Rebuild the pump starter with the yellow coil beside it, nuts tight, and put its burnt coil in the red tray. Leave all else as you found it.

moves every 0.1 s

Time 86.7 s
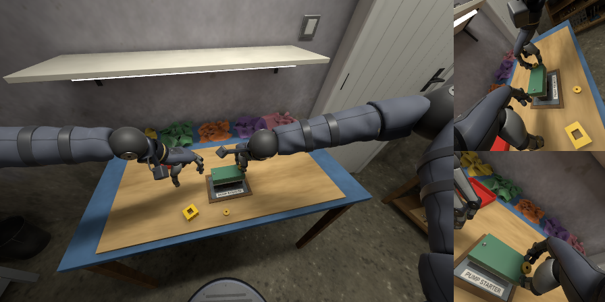C542 R515608345499600500492500600030t516525625i524569626m507569625r490540566l479540559e595531307 L469602329500600500426500433071t515496625i524411626m506411625r490460566l479461560e380533281 E498543

R499500500500560500500
R499500501500561500500e446502519
R500501500499561500500
R500500499499551499500e461507510
R500500498499528499500
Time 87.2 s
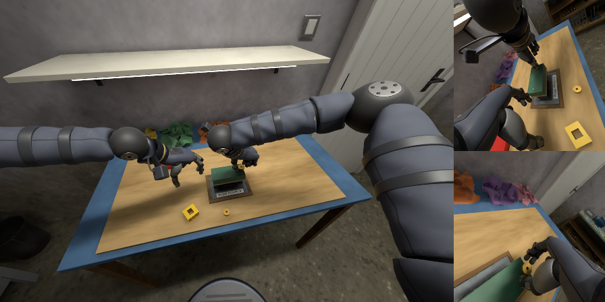C542 R515608345499600501577500564030t516525625i524569626m507569625r490540566l479540559e570533315 L469602329500600500426500433071t515496625i524411626m506411625r490460566l479461560e380533281 E498543

hold
hold
R500500499500500500500
hold
hold
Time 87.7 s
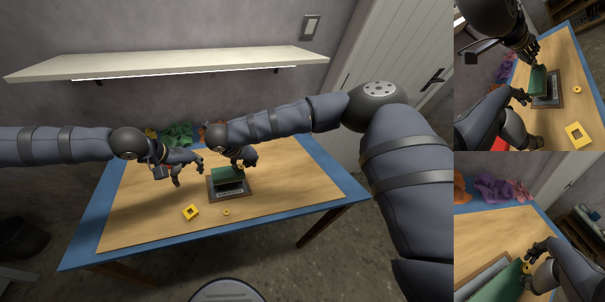C542 R515607345500600501582500557030t516525625i524569626m507569625r490540566l479540559e568533316 L469602329500600500426500433071t515496625i524411626m506411625r490460566l479461560e380533281 E498543

R500500500t499507500i500494500m500495500
hold
R501500500500499500500t500507500i500493500m500495500
Rt500501500i500493500m500495500
R500500500500499500500t500507498i499496499m499498499
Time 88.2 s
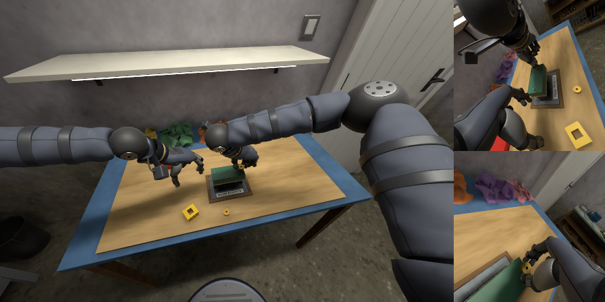C542 R515607345500600501581500558020t515529625i524563627m507563626r490540566l479540559e568533316 L469602329500600500426500433071t515496625i524411626m506411625r490460566l479461560e380533281 E498543

R500500500500495500500t501516495i499494497m499495497r500500498l500500498
R500500500500476500500t502523492i498491496m499492496r500500497
R500500501500457500500t502523492i498489496m500491496l501500497
R501499500500446500500r500500497e543492487
R501499501500442500500r500500497l501501498
